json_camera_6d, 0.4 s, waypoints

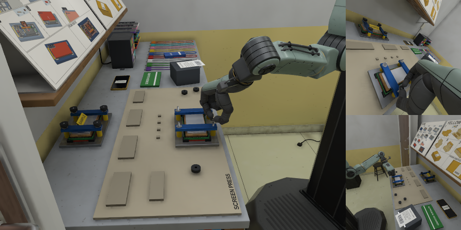R 125 14 830, 2 86 51, -51 -43 74, 2, tips 23 40 129, 24 69 131, 8 53 81, -14 50 72. Base. Camera 504, -3 -86 -50
{"arm": {"position": [0.125, 0.014, 0.830], "rotation": [-0.861, 0.277, -0.427, -0.509, -0.432, 0.745], "gripper": 0.002, "thumb": [0.023, 0.040, 0.129], "index": [0.024, 0.069, 0.131], "middle": [0.008, 0.053, 0.081], "ring": [-0.014, 0.050, 0.072]}, "base": [0.000, 0.000, 0.000]}

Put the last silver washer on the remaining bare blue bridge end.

{"arm": {"position": [0.126, 0.020, 0.833], "rotation": [-0.861, 0.276, -0.428, -0.509, -0.432, 0.745], "gripper": 0.000, "thumb": [0.023, 0.043, 0.127], "index": [0.024, 0.066, 0.130], "middle": [0.008, 0.053, 0.081], "ring": [-0.014, 0.049, 0.073]}, "base": [0.000, 0.000, 0.001]}
